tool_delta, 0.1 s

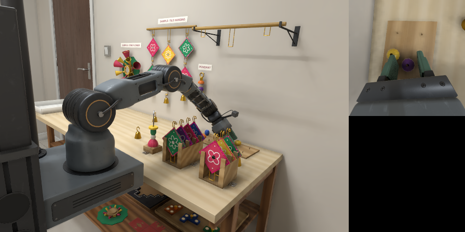R 291 369 1008, 60 73 -32, -49 3 -87, 46. Base. Camera 410, 1 25 97, 100 -5 0

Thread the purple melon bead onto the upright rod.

R498500502500500500460 B500500500
